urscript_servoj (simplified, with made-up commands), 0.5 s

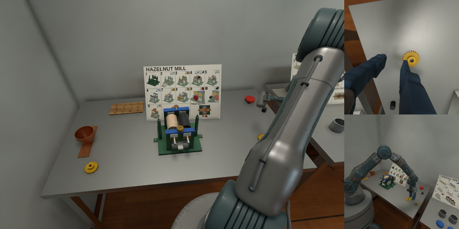R joints 43 41 97 1 42 -19, 453 -391 75, 0 1 -100, 41 91 1, 38. Torso joints 192. Base. Camera -80 147 713, 74 -6 -67, -9 -100 -2
servoj([0.7502, 0.7135, 1.7007, 0.0166, 0.7309, -0.3370])
rq_move(148)
set_torso([0.192])
set_base([0.000, 0.000, 0.0000])

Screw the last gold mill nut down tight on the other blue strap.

servoj([0.8205, 0.8191, 1.5375, 0.0010, 0.7829, -0.6445])
set_base([0.000, 0.000, -0.0002])
